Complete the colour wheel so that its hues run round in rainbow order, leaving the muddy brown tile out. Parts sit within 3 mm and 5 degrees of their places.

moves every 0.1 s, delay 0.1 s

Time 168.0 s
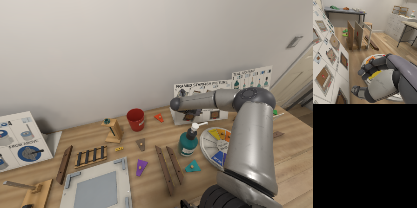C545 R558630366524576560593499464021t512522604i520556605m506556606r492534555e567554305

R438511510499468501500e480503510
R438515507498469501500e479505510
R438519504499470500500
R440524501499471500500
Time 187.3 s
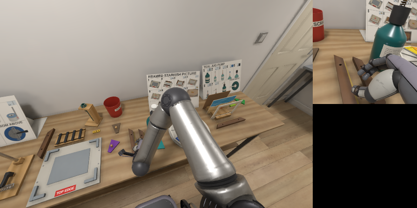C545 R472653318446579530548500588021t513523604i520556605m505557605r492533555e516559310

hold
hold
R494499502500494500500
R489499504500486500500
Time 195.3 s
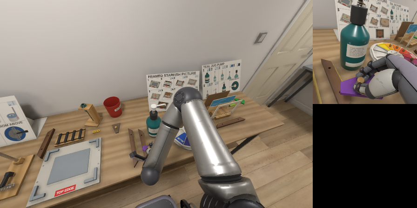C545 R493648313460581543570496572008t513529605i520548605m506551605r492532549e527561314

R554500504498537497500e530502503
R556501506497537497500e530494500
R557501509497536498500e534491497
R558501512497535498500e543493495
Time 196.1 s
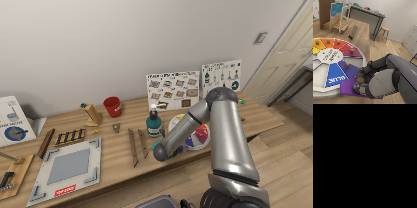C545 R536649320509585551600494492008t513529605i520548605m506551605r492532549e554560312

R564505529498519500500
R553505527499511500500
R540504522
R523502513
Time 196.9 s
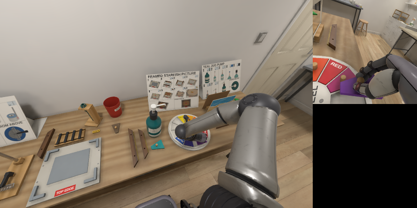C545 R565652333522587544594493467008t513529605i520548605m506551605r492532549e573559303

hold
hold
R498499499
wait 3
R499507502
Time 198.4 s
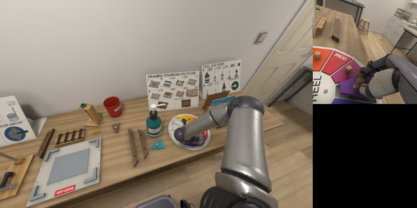C545 R564662335521587544595494468008t513529605i520548605m506551605r492532549e569564307

R498505502
R498502503501500500500
R498501503
R498500503502500501500
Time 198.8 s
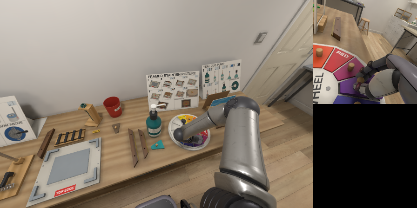C545 R564664335521587544595494468008t513529605i520548605m506551605r492532549e568566308

R498501502503500501500e503504499
R499502500505500501500
R500503498506500502500
R500503498507500502500
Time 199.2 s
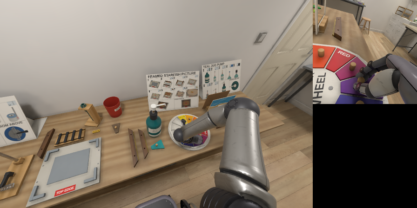C545 R564664336520586548595496468008t513529604i520548605m506552605r492532549e568567308

R500503497506500502500
R500502498504500501500
hold
hold
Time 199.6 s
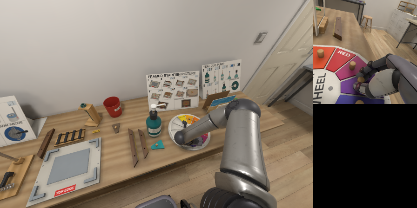C545 R564665336518583553595500468008t513529605i520548605m506551605r492532549e570568307

hold
Rt500503500i500498500m500499500
Rt499500500i500500501m500500501
Rt500499500i500502500m500502500
Rt500497499i500503499m500503500
Rt500496500i500504499m500505500
Rt500495500i500507500m500507501r500500502
R499500499m500508501r500501504
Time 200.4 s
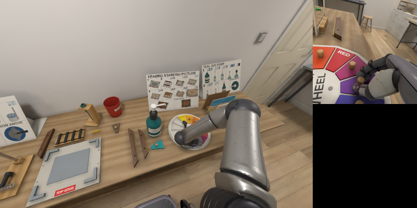C545 R564665336518583553595500468013t513526604i520550605m506553604r492532549e570568307

Rm500507501r500501505
Rm499506501
Rm499505502r500501503
R500496500m499505502
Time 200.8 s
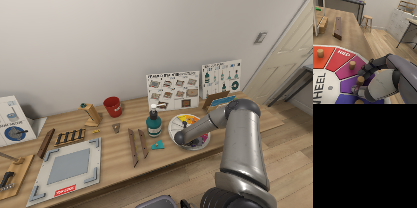C545 R564665336518583553595500468022t513523605i520556606m506558604r492533553e570568308

R500489500
R495481498
R485474495501499500500m500496500
R470474490m501494500
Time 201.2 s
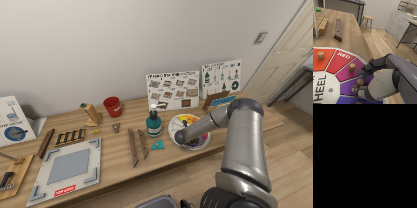C545 R563662336518583553595500468024t513523605i520556606m505563606r492534555e571566306

R453477486501498500500m501494499
R440483483500497499500
R434488481500497499500
R432492480500496500500
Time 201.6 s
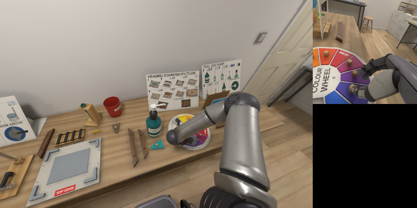C545 R549654332517582554595501470021t513522605i520556606m506557605r492534555e564562309

R432494479501496500500
R431497478501496500500
R431499479501496500500
R432501479500495500500e445517503
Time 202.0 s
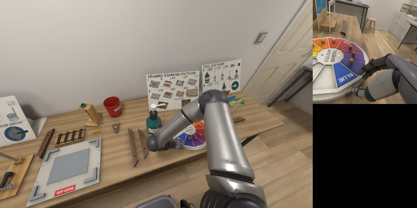C545 R525652324515582556597500474021t513522605i520556606m506556605r492534555e544565315

R433503479500495500500e441514497
R442506481500494500500e442509492
R455509485501494500500
R471507491501495500500
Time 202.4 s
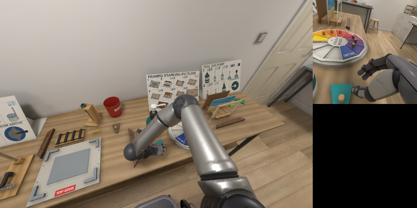C545 R502653317512582557598500480021t513522605i520556606m506556605r492534555e523569314

R486504495
hold
hold
hold
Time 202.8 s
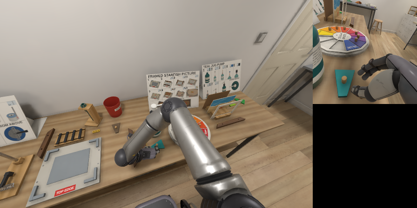C545 R495654315510581558599500484021t513522605i520556606m506556605r492534555e516571312

hold
R500500500
R501500500
hold
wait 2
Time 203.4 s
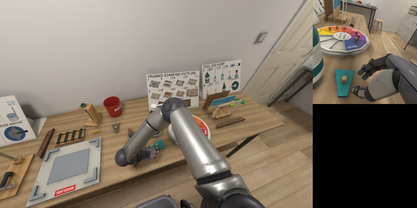C545 R495655315509581558599500484021t513522605i520556606m506556605r492534555e516571312

R506503509t500498500i500502500m500502500
R511506519
R515511524501499500500t500498500
R514514523
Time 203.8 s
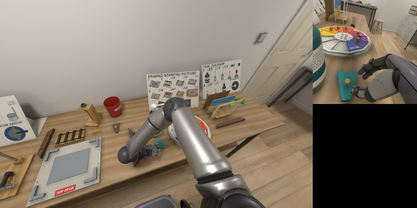C545 R498656319509581558599500484024t513521605i520558606m506558605r492534555e518571313

R511517517
R506518511
R503518505500500500500
R500516501
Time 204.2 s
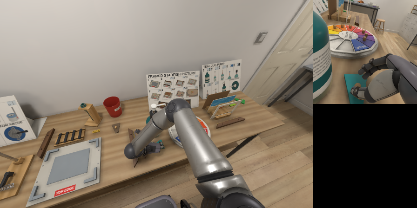C545 R501662325509581558599500485025t513520605i520558606m506558605r492534555e520574314

R500513499
R500510499
R500506499
hold
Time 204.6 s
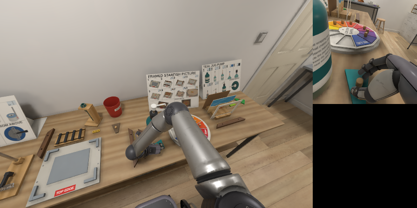C545 R501667325509581558599500485025t513520605i520558606m506558605r492534555e519577313

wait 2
Rt500506500i500494500m500495500
hold
R499500499t500506500i500494500m500495500
Rt500505500i500494500m500495500
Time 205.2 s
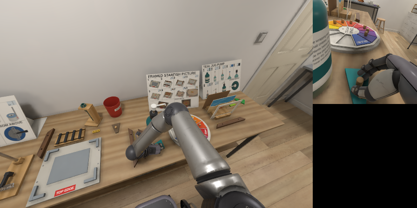C545 R501667325509581558599500485018t513524605i520554606m506555605r492534555e519578313

Rt500505500i500494500m500495500
Rt500505500i500494500m500495500
Rt500502499i499497499m499499499
Rt500506498i499497499m499498499
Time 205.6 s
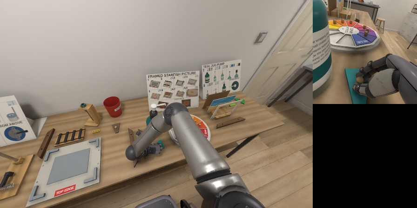C545 R501668325509581558599500485009t513528605i521549606m506551606r492534555e519578313

Rt501509497i498496498m499497498r500500497
Ri499496498
Rt501509497i499495498m500496499
Rr500500498
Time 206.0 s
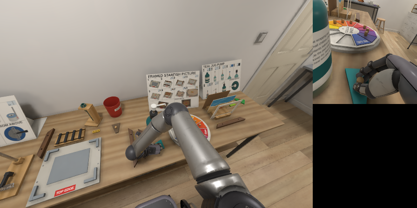C545 R501668325509581558599500485008t512529605i520548605m505550605r492534553e519578313

R500499499r500500498
hold
Rt501507498i499496499m500497499r500500498
Rt501506498m500498499r500501498
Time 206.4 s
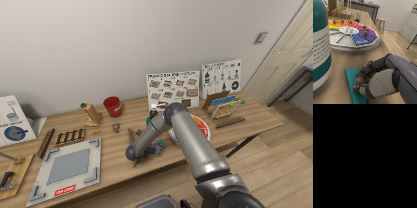C545 R501667325509581558599500485008t513529604i520548606m505550605r492534550e519578313

Rr500498499
Rr500498499
Ri499497499
Rr500499500
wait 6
R500491499
R499483498
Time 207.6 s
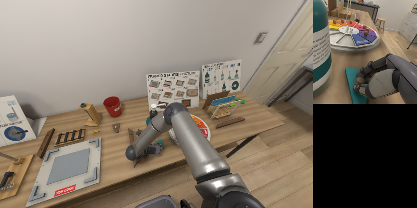C545 R501667325509581558599500485008t513528604i520548606m505550605r492531549e519578313

R494476490499497500500
R487473482499493500500
R481472477497486500500
R477473476496480499500
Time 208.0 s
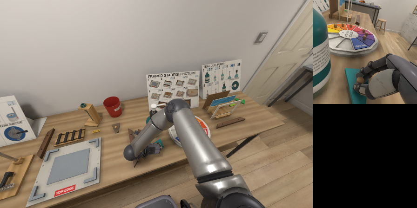C545 R499661323506581558599500489008t513529604i520548606m505550605r492531549e519573313

R476476480495475498500
R476479484495471498500
R475483489495468497500
R475486492495466497500
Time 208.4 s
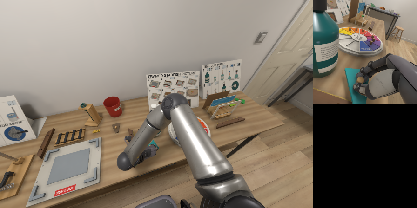C545 R491652315492584553599499517008t513529604i520548606m505550605r492531549e516565312

R475489495496464496500
R476491497496463496500
R476493499498463497500
R477494499499463498500
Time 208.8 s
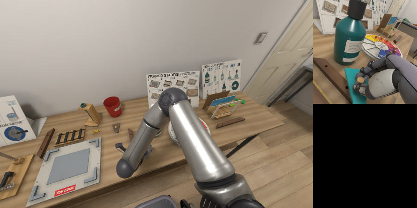C545 R481648313475588541582497557008t513529604i520548606m505550605r492531549e514558309

R477496499500463498500
R478497499501462499500
R479498498502462500500
R480499496502462502500
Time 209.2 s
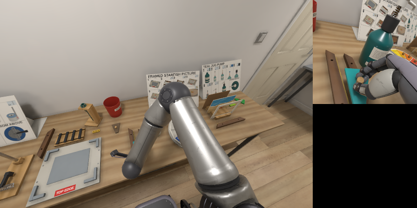C545 R472646312462589525548495588008t513529604i520548606m505550605r492531549e514552307

R482500493502463504500
R483500492502463505500
R486501489501463505500
R488502486501463506500
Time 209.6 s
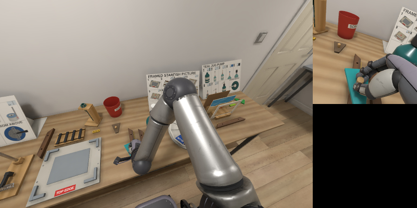C545 R465646310451587507503493600008t513529604i520548606m505550605r492531549e517548307

R490503483500463506500
R492503481500463505500
R494504480499463504500
R496504480499465504500
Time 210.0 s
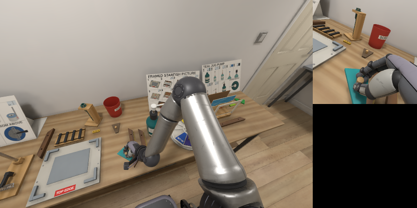C545 R461647304447584484459492591008t513529604i520548606m505550605r492531549e524549310

R498503483500471503500
R499503486500478502500
R499502492500487501500
R499500496
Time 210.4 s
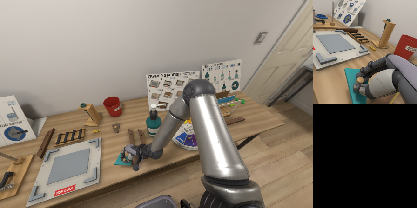C545 R461649297454582465429490570008t513529604i520548606m505550605r492531549e532553312

R499499499500498500500
hold
hold
hold
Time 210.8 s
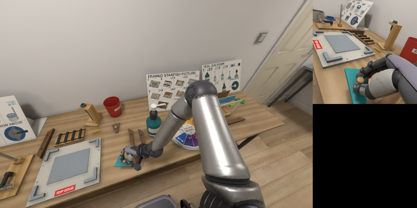C545 R461649296456582463425490566008t513529604i520548606m505550605r492531549e534554312

B500496502
B500490505
B500483508
B499476512
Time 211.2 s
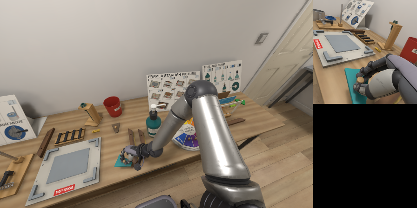C545 R461649296456582463425490566008t513529604i520548606m505550605r492531549e534554312

B499469515
B499462518
B500456521
B500450525
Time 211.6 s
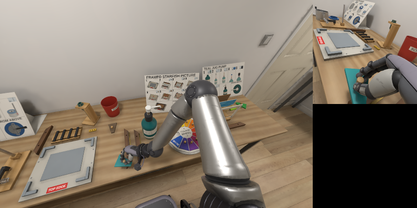C545 R461649296456582463425490566008t513529604i520548606m505550605r492531549e533554312

B500446527
B499441529
B500437530
B500434532
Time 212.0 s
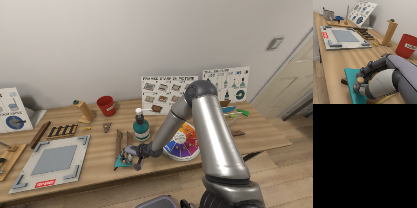C545 R461649296456582463425490566008t513529604i520548606m505550605r492531549e532554311

B500432534
R500500500 B500429535
B500428535
B500428535
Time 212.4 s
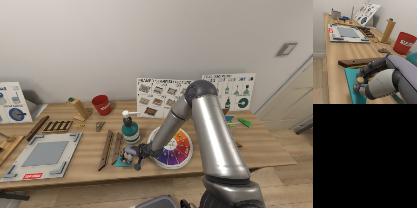C545 R461649296456582463425490566008t513529604i520548606m505550605r492531549e532554311

B500428535
B500429535
B500431534
B500433533
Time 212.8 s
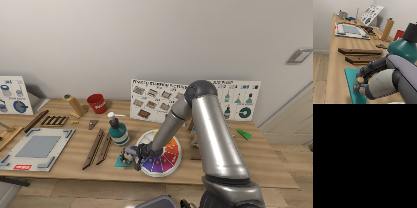C545 R461649296456582463425490566008t513529604i520548606m505550605r492531549e531554311

B500436532
B500440530
B500444527
B499449524
